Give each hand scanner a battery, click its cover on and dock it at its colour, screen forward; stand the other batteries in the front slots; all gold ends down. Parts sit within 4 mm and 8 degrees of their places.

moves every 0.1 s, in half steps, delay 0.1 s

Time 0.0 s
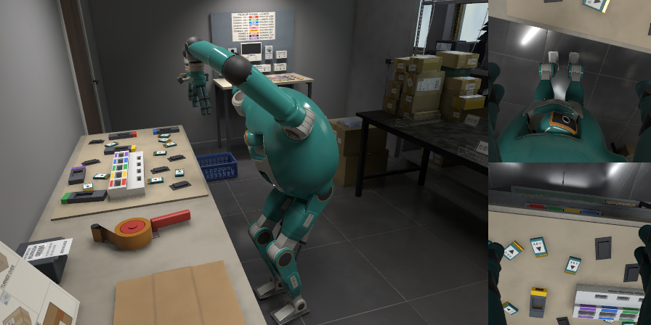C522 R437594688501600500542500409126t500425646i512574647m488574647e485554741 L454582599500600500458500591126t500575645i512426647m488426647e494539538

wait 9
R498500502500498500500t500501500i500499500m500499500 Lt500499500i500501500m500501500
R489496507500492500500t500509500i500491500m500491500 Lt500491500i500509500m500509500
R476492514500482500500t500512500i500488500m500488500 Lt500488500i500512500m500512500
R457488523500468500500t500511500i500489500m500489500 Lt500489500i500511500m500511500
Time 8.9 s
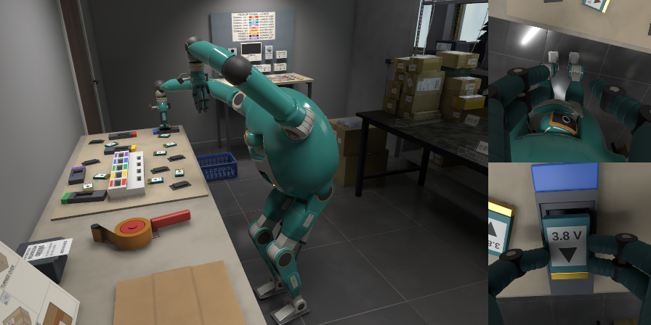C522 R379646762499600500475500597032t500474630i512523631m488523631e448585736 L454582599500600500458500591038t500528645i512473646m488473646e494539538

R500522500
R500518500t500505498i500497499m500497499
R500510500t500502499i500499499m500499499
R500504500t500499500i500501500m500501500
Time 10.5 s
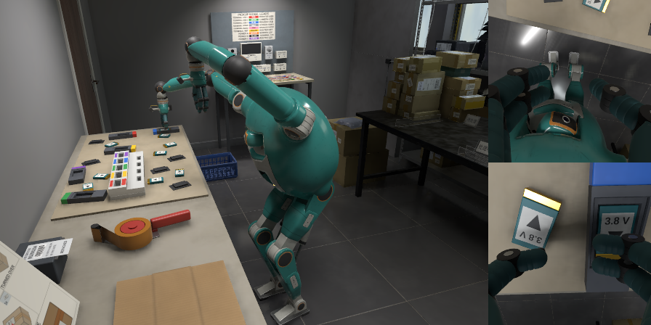C522 R386644740499600501470499595039t500471630i512528631m488528631e459571739 L454582599500600500458500591038t500528645i512473646m488473646e494539538

R542494370498492500500
R542498370498490500500
R544500372498490498500
R542500372498492498500
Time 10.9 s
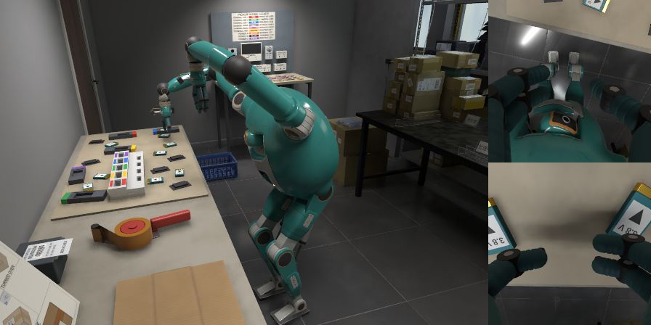C522 R394644715499600501464499593039t500471630i512528631m488528631e462567739 L454582599500600500458500591038t500528645i512473646m488473646e494539538

R542498372498492500500
R542500372498492500500
R542500372498492498500
R542504374498492498500
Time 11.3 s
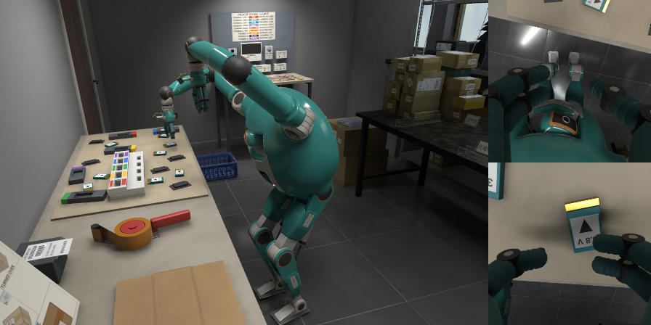C522 R404644684500600501458499591039t500471630i512528631m488528631e454574737 L454582599500600500458500591038t500528645i512473646m488473646e494539538

R542508376498492500500e433560465
R539512380498492500500e431558454
R536514391498492500500e432556444
R527512420
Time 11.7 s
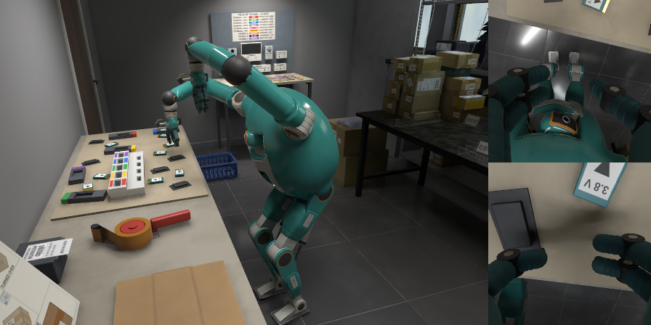C522 R411646661500600500453500588039t500471630i512528631m488528631e440587728 L454582599500600500458500591038t500528645i512473646m488473646e494539538

R517510452500496500500
R509504477500498500500
hold
hold
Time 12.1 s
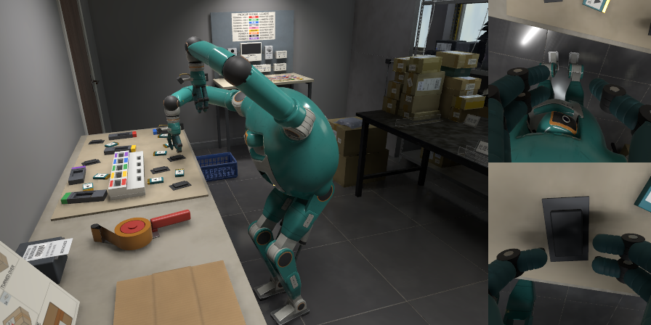C522 R414647652500600500451499587039t500471630i512528631m488528631e435591723 L454582599500600500458500591038t500528645i512473646m488473646e494539538

hold
R498510500
R496520498498500498500
R496532498
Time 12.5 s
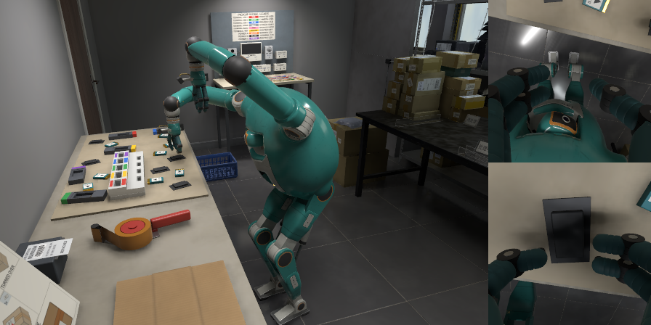C522 R414650652501600500451501587039t500471630i512528631m488528631e435592723 L454582599500600500458500591038t500528645i512473646m488473646e494539538

R498536498
R500532498
R500524500t500505500i500495500m500495500
R500514500
